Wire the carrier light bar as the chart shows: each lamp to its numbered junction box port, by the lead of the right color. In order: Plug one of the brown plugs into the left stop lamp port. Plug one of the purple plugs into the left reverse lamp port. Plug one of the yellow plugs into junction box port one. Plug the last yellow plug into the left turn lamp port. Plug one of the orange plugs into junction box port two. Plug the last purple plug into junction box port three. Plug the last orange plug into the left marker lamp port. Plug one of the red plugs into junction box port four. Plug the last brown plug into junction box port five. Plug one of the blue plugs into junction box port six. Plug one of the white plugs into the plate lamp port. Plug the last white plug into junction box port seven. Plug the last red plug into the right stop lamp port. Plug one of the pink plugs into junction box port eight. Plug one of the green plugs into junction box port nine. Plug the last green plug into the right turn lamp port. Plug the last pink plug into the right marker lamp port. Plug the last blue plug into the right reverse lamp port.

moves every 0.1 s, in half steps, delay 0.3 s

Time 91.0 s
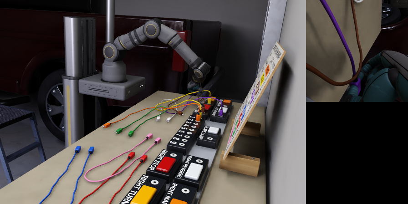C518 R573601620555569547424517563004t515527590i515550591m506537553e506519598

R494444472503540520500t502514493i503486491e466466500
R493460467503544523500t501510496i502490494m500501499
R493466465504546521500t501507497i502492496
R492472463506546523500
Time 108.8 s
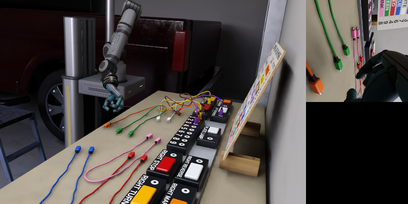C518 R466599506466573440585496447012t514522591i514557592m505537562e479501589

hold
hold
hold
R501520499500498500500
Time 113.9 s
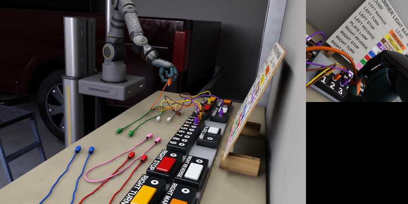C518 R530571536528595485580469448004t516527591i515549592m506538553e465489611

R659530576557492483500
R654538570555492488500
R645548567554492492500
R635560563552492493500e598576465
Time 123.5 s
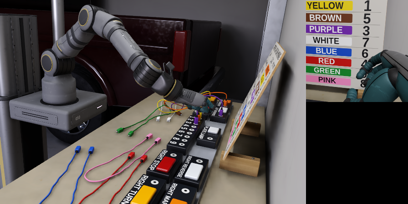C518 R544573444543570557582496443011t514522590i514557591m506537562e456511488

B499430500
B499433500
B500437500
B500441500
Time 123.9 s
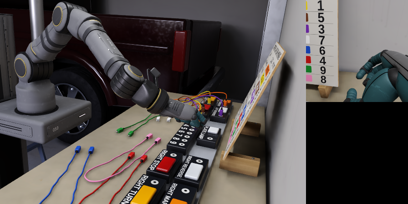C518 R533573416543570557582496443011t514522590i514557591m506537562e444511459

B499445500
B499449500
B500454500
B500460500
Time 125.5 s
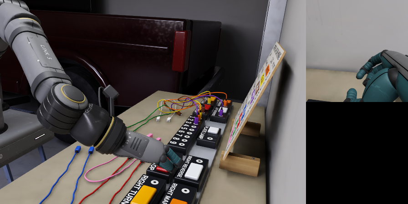C518 R513573366543570557582496443011t514522590i514557591m506537562e423511406

R494500528476454496500
R493502532472448494500
R490502544468438490500
R487504552465428487500
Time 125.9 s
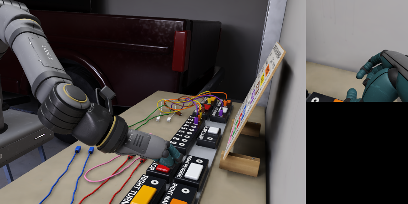C518 R512573369534575557590491458011t514522590i514557591m506537562e424512405

R483504565462418484500
R480506573458412480500
R480508582458408477500
R478510586459406473500
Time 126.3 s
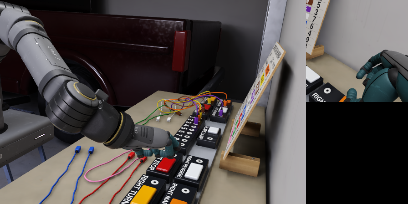C518 R511574375520583552598482492011t514522590i514557591m506537562e425515404

R477512590461406469500
R476512592462406467500
R474514596465406464500
R474516596468404462500
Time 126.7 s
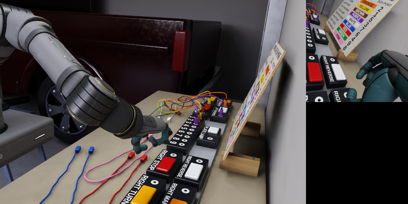C518 R507575388508592538586474544011t514522590i514557591m506537562e427516405

R474520596470404459500
R474522596473404456500
R471524596478406455500
R471526596482404453500e501488527
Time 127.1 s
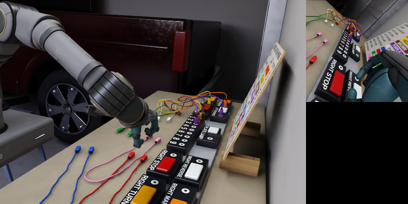C518 R504578402511597524548474584011t514522590i514557591m506537562e428515410

R471530593483406452500e501490524
R474534593487404450500
R473538589490406450500
R476540586495408452500
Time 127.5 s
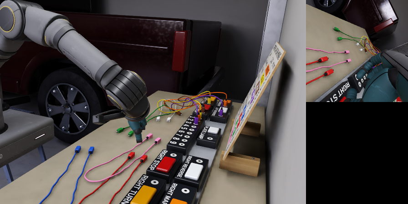C518 R500582417524595520495481598011t514522590i514557591m506537562e429513415

R477542576497414455500
R478544566502422459500
R481542555503432463500
R484540547504440467500
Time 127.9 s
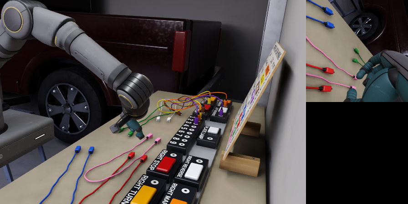C518 R497588431536588530445495583011t514522590i514557591m506537562e430512418

R489540540506448472500
R490546532504452476500
R491554528504462479500
R491560525504470484500
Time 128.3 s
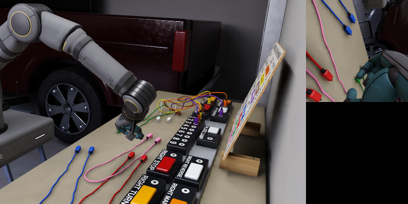C518 R494594441539580545418508557011t514522590i514557591m506537562e432514421

R493548518
R496530510501490496500
hold
hold
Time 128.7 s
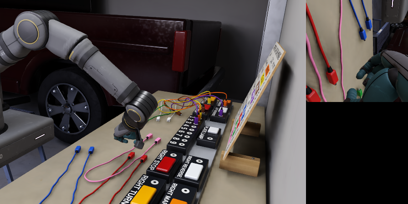C518 R493603446537575555410516539011t514522590i514557591m506537562e435518422

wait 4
R500498497
hold
hold
R499520499
R499538499497500500500
R499552499
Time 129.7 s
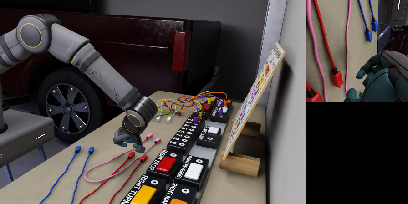C518 R493605446537574556409517537011t514522590i514557591m506537562e436520422

R500550500e517528509
R500536500e513520510
hold
hold
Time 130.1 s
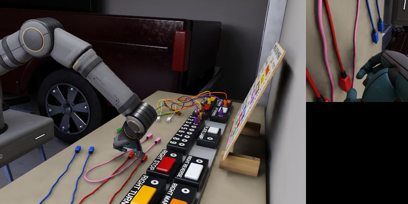C518 R493610446536575555409517537011t514522590i514557591m506537562e438522422

hold
hold
Rt500505500i500495500
hold
hold
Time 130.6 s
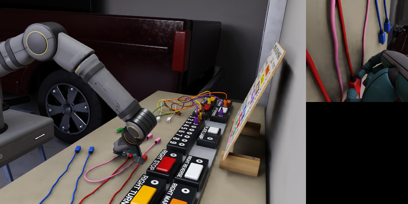C518 R493614447536575555409517537012t514522590i514557591m506537562e439524423

Ri500495500
Ri500495500
Rt500498500i500499500
Rt500504498i501494497m500500499
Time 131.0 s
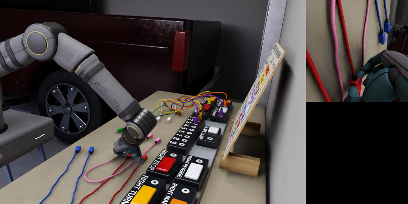C518 R493614447536575555409517537005t514527590i515553591m506537562e439524423

Rt502512494i503488493m500500497
Rt502517491i503484490
Rt502514493i502487492m500500497
Rt502515492i500486490m500500497
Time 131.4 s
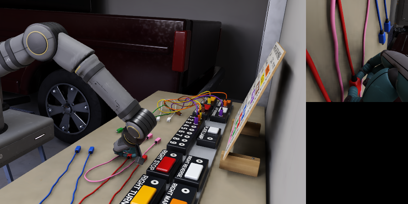C518 R493614447536575555409518537004t514527590i515550591m506537562e439524423

hold
Ri503485490m500500497
hold
hold
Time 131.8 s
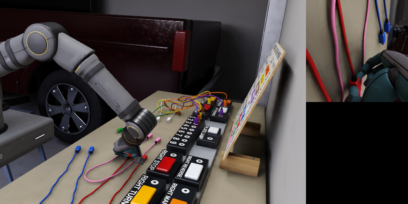C518 R493614446536575555409517537003t514527590i516550591m506537558e439524423

R500482500t503514492i503487491m500500498
R501458501t502515492i503486491m500500498
R506426506500502500500t502514492i503487491
R508402511501504499500t501509495i502490494m500501498
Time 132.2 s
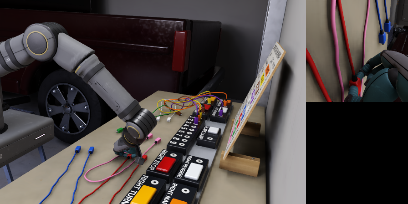C518 R493614446536575555409518537003t514527590i515550591m506537555e439524423

R518388521503506500500t500505498i501494497
R525384531503506500500
R538390541503506500500
R548398551501506499500t501508497i502491496
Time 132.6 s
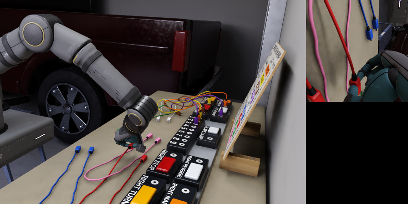C518 R494603448537575554409518538003t515527589i515550591m506537553e437519424

R561414561
R570428568500504500500
R577450567
R576466560t501510496i501490494
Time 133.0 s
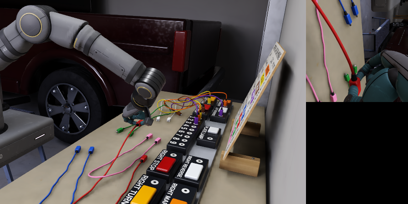C518 R500586454539575554411518541004t515527590i516550591m506538552e434514427

R555482541t501512495i501488493
R531490523t502514493i502486491
Rt502516492i502485490
Rt502512495i500488493
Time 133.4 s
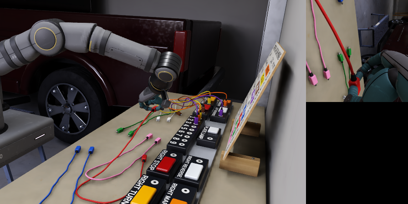C518 R512578464539575553411517542004t515527590i516549592m506538552e439522431

Rt502508497i501491495
hold
hold
hold
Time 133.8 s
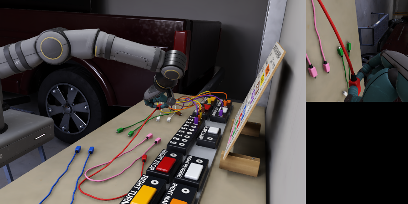C518 R514578466540575553411517542004t515527590i515549592m506538552e442528433

B500506500
B500519500
B500533500
R503502506500500500500 B500546500
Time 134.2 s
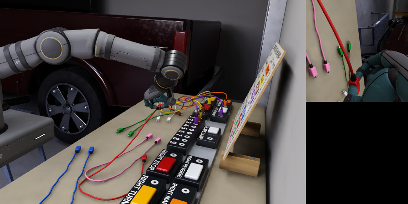C518 R514578466540575553411518542004t515527590i517549592m506538552e442528433

B501555500
R501500501 B501562500
B500565500
B500565500
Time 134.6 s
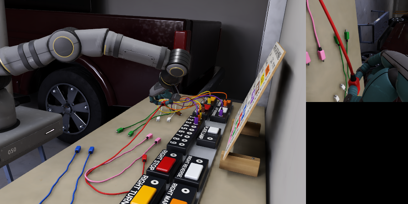C518 R520578479540574553411518542004t515527590i517549592m506538552e446528444

B501562500
B501556500
B500546499
B500534499
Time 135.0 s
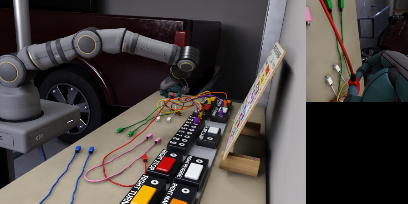C518 R529578505540574553411518542004t515527590i517549592m506538552e456528468

B500520500
hold
hold
hold
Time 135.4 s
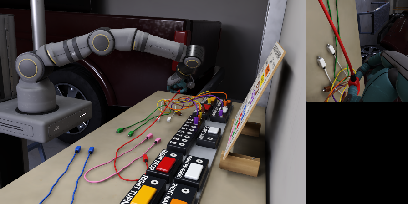C518 R536578521540575553411518542004t515527590i517549592m506538552e463528486

hold
hold
hold
hold
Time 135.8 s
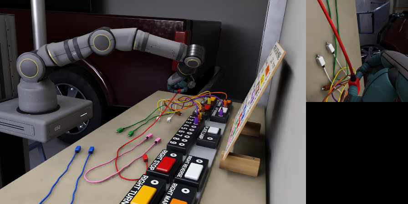C518 R536578521540574553411517542004t515527590i517549592m506538552e464528488

R500498497499506504500
R501498496499514510500
R503498492496524518500
R503498489496532524500
R506498486494538531500
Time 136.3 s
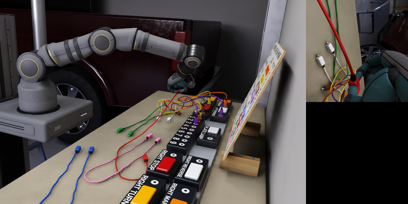C518 R536578521540575553412517543004t515527590i517549592m506538552e464528488

R507498484496546535500
R510498479496552541500
R511498475496560547500
R514498469497568554500
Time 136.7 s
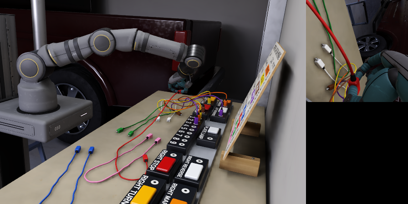C518 R537578520538581544419507558004t515527590i517549592m506538552e464528488

R516500465500576559500
R519502459501582564500
R520504455503584565500
R520506455507584566500
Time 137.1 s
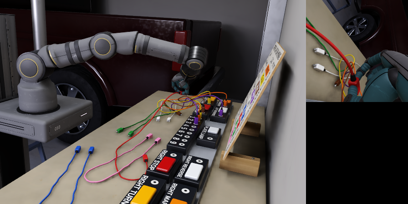C518 R538578516528591531442490581004t515527590i517549592m506538552e465531487

R521508453511586565500t502509496i501490493
R521510453514586565500t502508497i500491494
R521512453517586565500t502509496i500490493
R521516453521586564500t502508497i500491495
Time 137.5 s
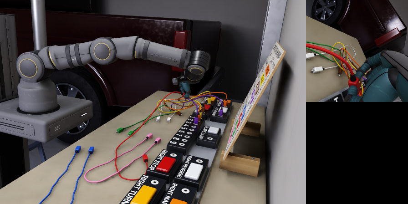C518 R541579509508596525489476596004t515527590i517549592m506538552e466535483

R519520453522584562500t501510496i502491495
R519524453525584560500t501509496i502492495
R516526456527582558500e486472474
R516528459527576552500
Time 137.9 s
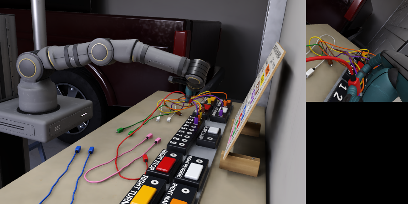C518 R543581502488593535542472587004t516527591i516549592m506538552e465536479

R513530465527568547500
R510530470524560541500
R507532476522552534500
R507534479521548530500
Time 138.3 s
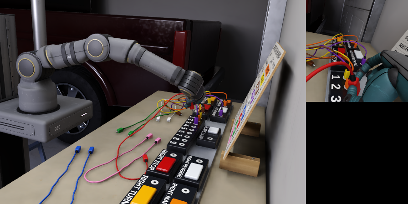C518 R546585496481581555581481556004t516527590i516549592m506538552e463532475

R506538483518542527500
R504546484515536521500
R504548487511528517500
R501538490
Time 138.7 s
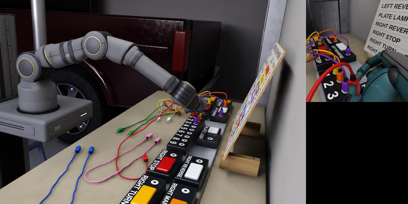C518 R547590493485570570595492529004t516527590i516549592m506538552e462530473

hold
R500508497501504501500
hold
hold
